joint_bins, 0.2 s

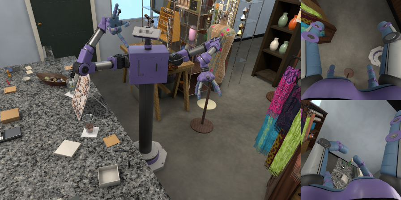R joints 97 50 137 -143 122 -73, 303 -218 768, 88 45 14, 47 -87 -17, 27, tips 0 -24 162, 141 0 162, 0 23 163, -141 0 162. L joints 15 110 133 -113 91 -41, 464 413 285, 38 14 -91, 53 -84 9, 195, tips 0 110 179, 110 0 179, 0 -110 179, -110 0 179. Camera 1825 -284 1209, -81 14 -57, 16 99 3

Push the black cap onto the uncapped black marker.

102 105 127 107 101 120 35 128 128 128 128 128 128 128 128 128 128 128 128 129 127 128 127 129 128 255 128 128 128 128 128 128 128 128 128 128 128 128
